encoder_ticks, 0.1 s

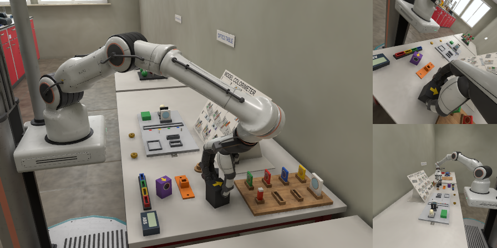R joints 45 58 54 -27 126 164, 512 -384 61, 0 0 -100, -26 97 0, 47, tips 21 32 176, 34 100 178, 9 101 177, -14 57 87, -30 57 79. Torso joints 471. Base. Camera 248 -1117 592, 21 89 -40, 97 -23 -1
2559,2704,2662,1743,3481,3914,47,21,32,176,34,100,178,9,101,177,-14,57,87,-30,57,79,471,0,0,2048

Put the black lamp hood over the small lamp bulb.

2560,2696,2661,1736,3493,3908,32,22,48,172,33,92,176,9,92,175,-14,58,83,-30,58,76,471,0,0,2048
